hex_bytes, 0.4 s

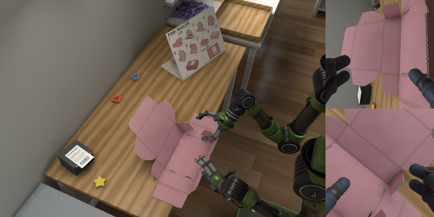R 186 1201 957, -80 59 16, -18 -47 87, 80, tips 0 -50 145, 12 48 147, -12 48 147. L 172 1232 765, -52 26 81, 28 95 -13, 79, tips 0 49 146, 12 -48 147, -12 -48 147. Base. Camera 2156, 0 75 67, 100 0 0

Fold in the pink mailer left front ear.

7EF7538FA86A563BA35CD8008008008008008008008008007CA8B26F278CA4FBBC5E4800800800800800800800800800800800800
